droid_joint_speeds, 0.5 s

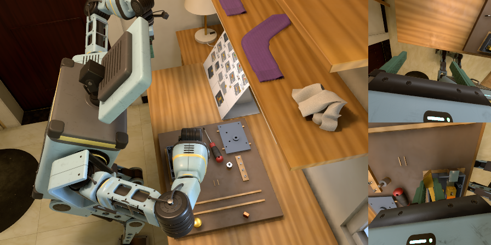R joints 138 38 -108 121 -82 78 -23, 428 -148 92, 1 -1 -100, -98 -21 0, 19. L joints 29 111 39 122 129 -107 46, 317 365 324, 0 0 -100, 0 -100 0, 110. Torso joints 359. Base. Camera 383 -764 1152, 2 63 -78, 99 -13 -7

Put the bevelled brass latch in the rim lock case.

[-0.01, -0.05, -0.04, 0.08, -0.04, -0.07, 0.38, 0.91, 0.00, 0.00, 0.00, 0.00, 0.00, 0.00, 0.00, 0.00, 0.002, 0.000, 0.000, 0.000]
